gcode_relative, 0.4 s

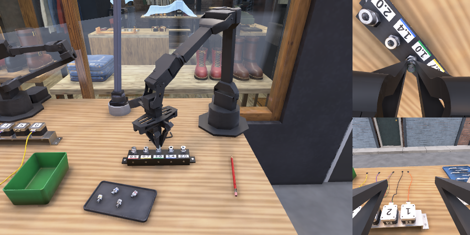R 268 -488 210, 96 10 -28, 12 -99 4, 66. L 321 240 62, 0 1 -100, 80 -60 -1, 11. Camera 889 355 476, -87 -9 -48, -10 99 1

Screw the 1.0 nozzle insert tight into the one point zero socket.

T2 G91 G1 X-0.6 Y0.8 Z-0.1 A-0.2 B0.3 C-43.7 S6.3
